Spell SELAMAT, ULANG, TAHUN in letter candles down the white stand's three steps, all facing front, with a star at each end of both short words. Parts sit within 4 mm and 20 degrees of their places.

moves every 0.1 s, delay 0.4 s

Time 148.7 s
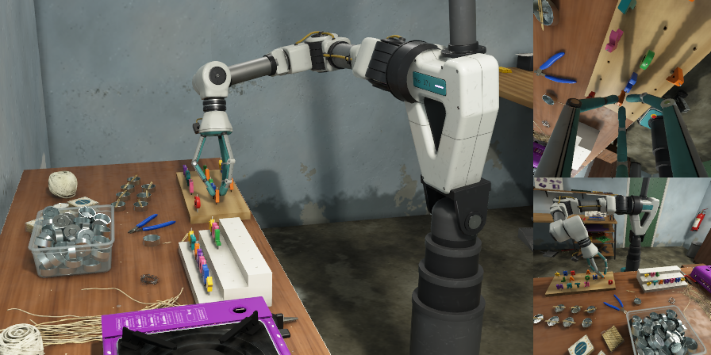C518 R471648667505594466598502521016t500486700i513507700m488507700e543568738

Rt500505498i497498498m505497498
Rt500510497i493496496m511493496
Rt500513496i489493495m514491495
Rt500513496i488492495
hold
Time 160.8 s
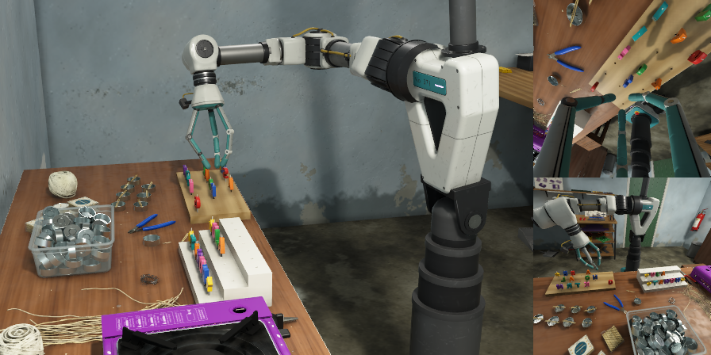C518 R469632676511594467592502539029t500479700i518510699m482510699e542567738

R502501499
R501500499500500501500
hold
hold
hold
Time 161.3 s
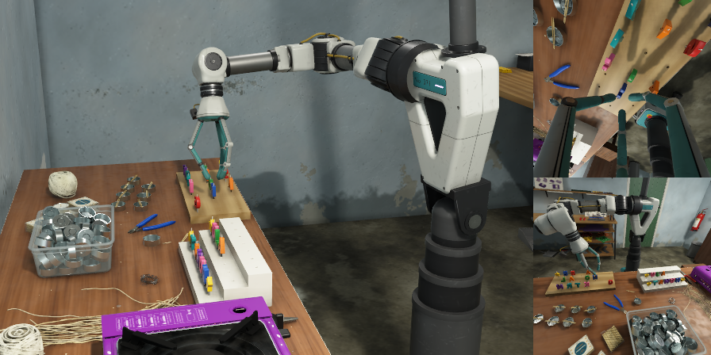C518 R469640678505594466598502522029t500479700i518510699m482510699e547570739

hold
R501508500500499500500t500505500i496498500m504498500
R500518500500498500500
R500522500t500505500i496498500m504498500
R501519499500498500500t500505500i496498500m504498500
R501511499t500505500i496498500m504498500
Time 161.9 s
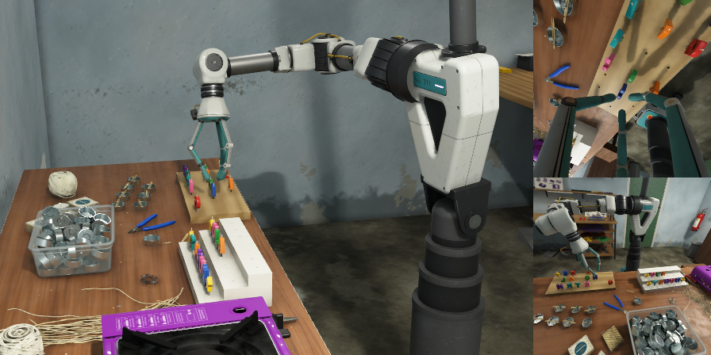C518 R469640678505594466598503522029t500479700i518510699m482510699e547570739

Rt500505500i496498500m504498500
Rt500500499i496498500m504498500
Ri497497500m504497500
Ri496497500m504497500
Ri500499500m504497500
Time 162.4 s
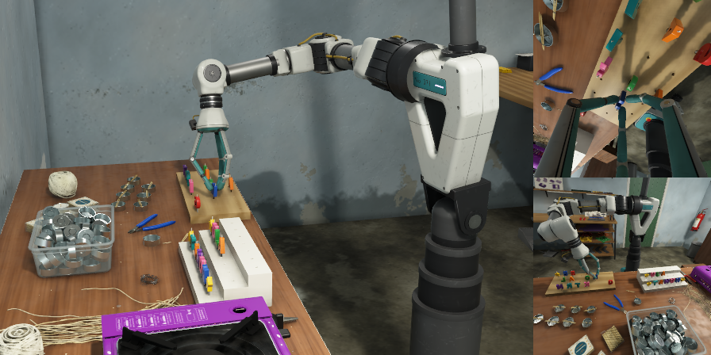C518 R468647678506594466597503524015t500486700i512507699m488507699e546569739

Rt500499500i501500500m504497500
Rm505496500
Rt500503499i496497498m504497498
Rt500508498i490494497m507495496
Rt500512496i486492494m511493493
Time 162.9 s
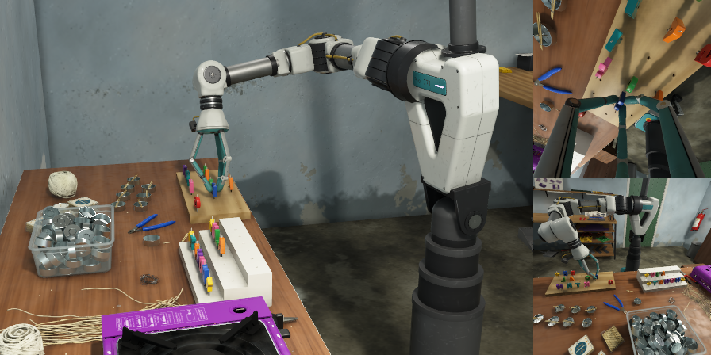C518 R468648678506594466597503524009t500485699i508505700m493505700e546569739

Rm512492494
R501496499i488493494m512492494
R501491499
R501481498
R502469495
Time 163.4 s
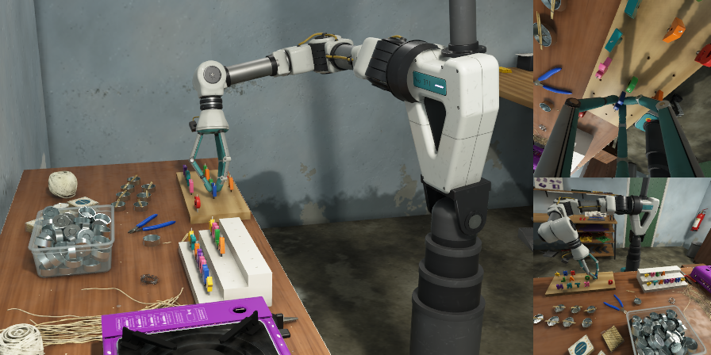C518 R468648678506594466597503524004t500486699i505503699m496503699e546569739

R503460488500497500500
R503456479500492500500
R503457468500483500500
R503462460500474500500
R503470454500466500500
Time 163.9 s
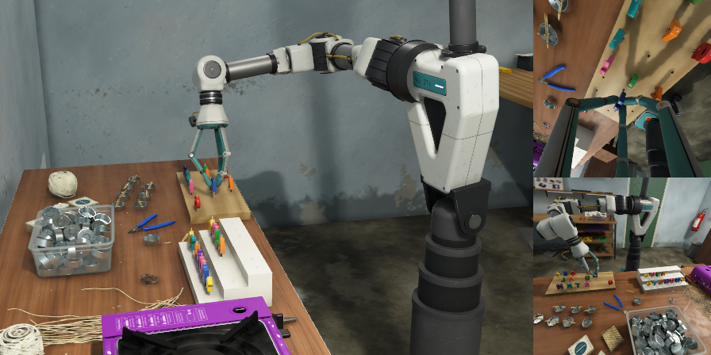C518 R468641677506594466597503524004t500486699i505503698m496503699e546569739

R503478449500461499500e449474475
R503484446500459499500e445471469
R504488444500458500500e446471463
R504492444500457500500e449473458
R505495443499457500500
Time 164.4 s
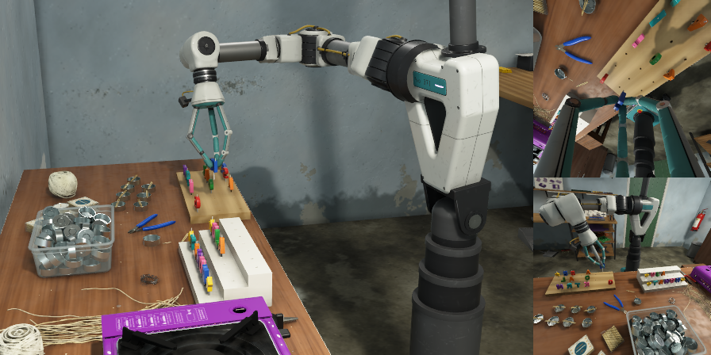C518 R470627665514594469587503549004t500486699i505504698m496503699e535564735

R505498442499458500500
R505498441499458500500
R505498440500458501500
R506499440500458501500e459487437
R507499439500458500500e463487433
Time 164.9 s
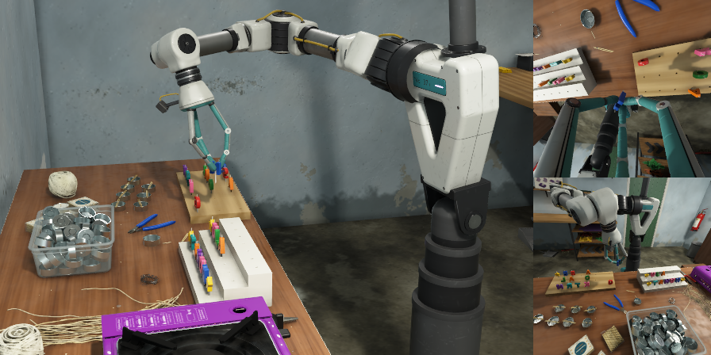C518 R472622640531594485536502593004t500486699i505503698m496503699e507550714

R507499440499458500500
R508499440499458500500
R508499440499458501500
R509498439500458501500
R510499439500458501500e487495428
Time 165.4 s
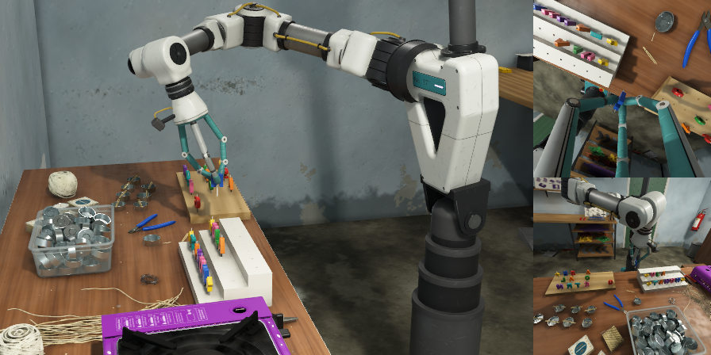C518 R474622616534594506475502597004t500486699i505503698m496503699e490544687

R510499439500457500500e492495427
R511499440500457500500e497495429
R511500440499457500500e501497433
R512504441499458500500
R511512448500459501500
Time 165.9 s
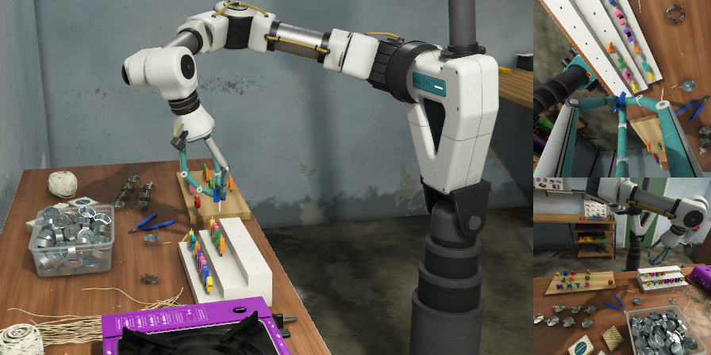C518 R476622592524594525423502564004t500486699i505503698m496503699e482541656

R510522458500461501500
R508528472500466501500
R506527485499474500500
R504521494500483500500
R502513499500491500500
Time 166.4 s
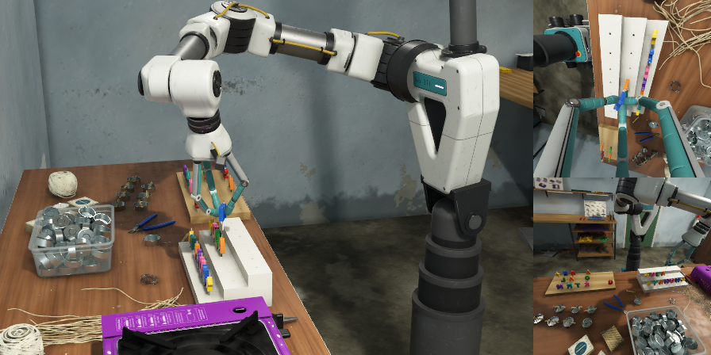C518 R479625568505594534400503507004t500486699i505503698m496503699e483541629

R501508500
hold
hold
hold
hold
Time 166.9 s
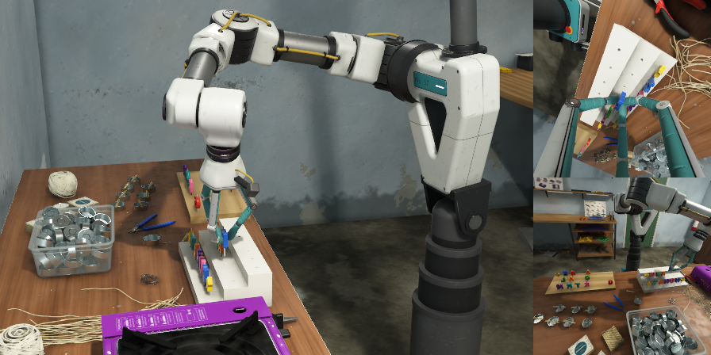C518 R479634563494594534403503477004t500486699i505503698m496503699e484544625

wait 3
R502500499
R502503499
R502505500501500500500
R501506500
R501505500
R501505499
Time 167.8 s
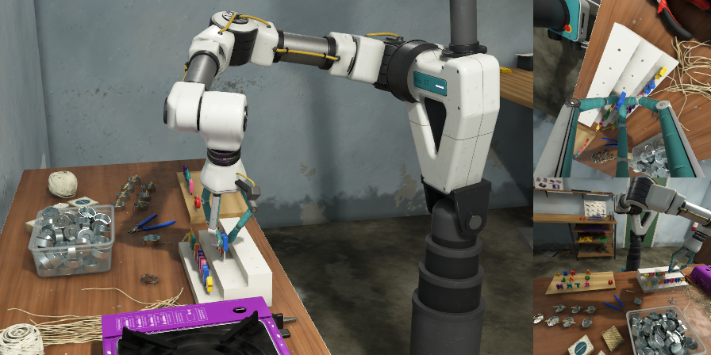C518 R480636563494594534403503476004t500486699i505503698m496503699e483545625

R502505499
R502505500
R501505500
R501505500
R501505499
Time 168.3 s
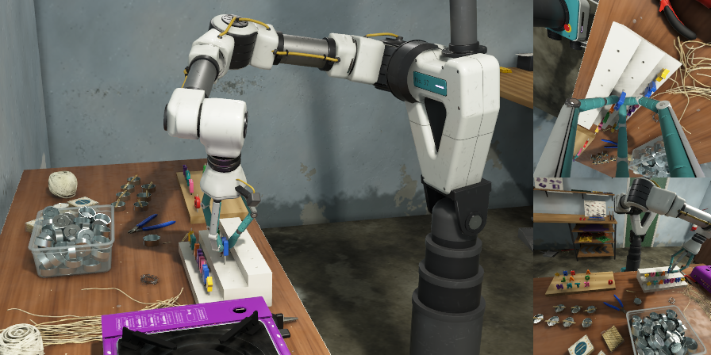C518 R480638563494594535403503476004t500486699i505503698m496503699e483547624

hold
hold
hold
Rt500509497i490494496m510493495
Rt500504499i496497498m504497498
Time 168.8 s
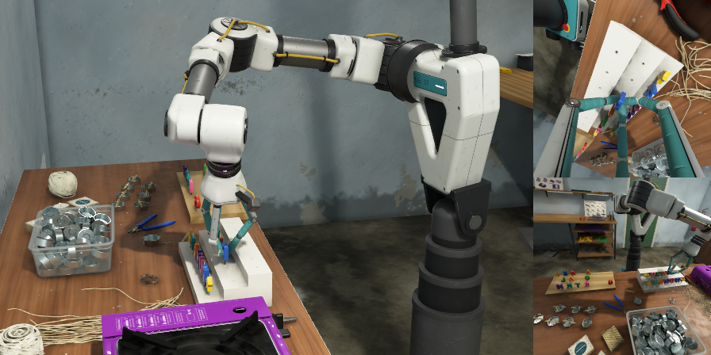C518 R480641563494594535403503476004t500486699i505504698m496503699e483548624

Rt500499500i501500500m499500500
Rt500499500i501500500m499500500
Rt500498500i501501500m499501500
Rt500498500i502501500m498501500
Rt500496500i504502500m496502500
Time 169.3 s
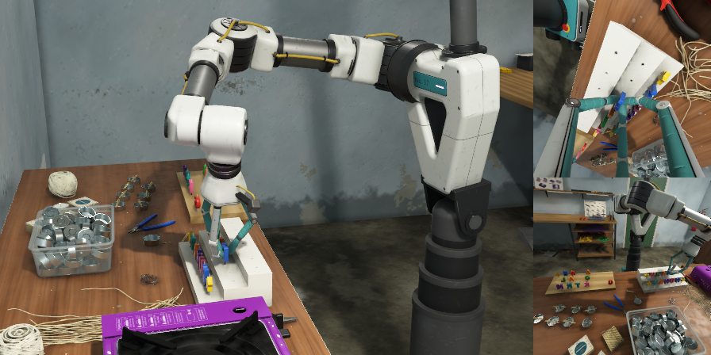C518 R480641563494594535403503476006t500485699i506504699m495504699e483548624

Rt500493500i510505500m489506500
Rt500495500m489505500
Rt500499501i507503501
Rt500502501
R501496500t500502500
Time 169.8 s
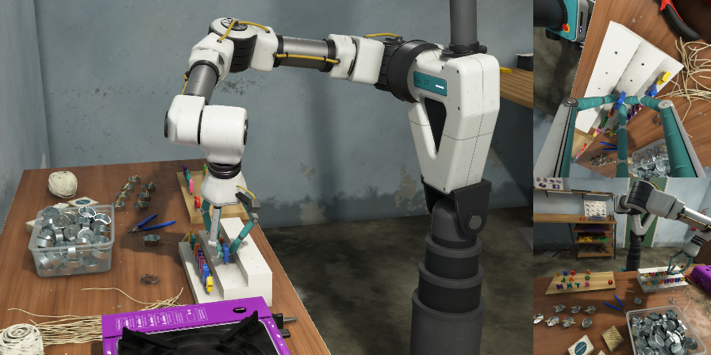C518 R480641563494594535403503476018t500479699i511507699m490507699e483548624

R501492500i501501500
R501481501
R501471504
R498468513500504501500e500482514
R494472524501510501500e498485525
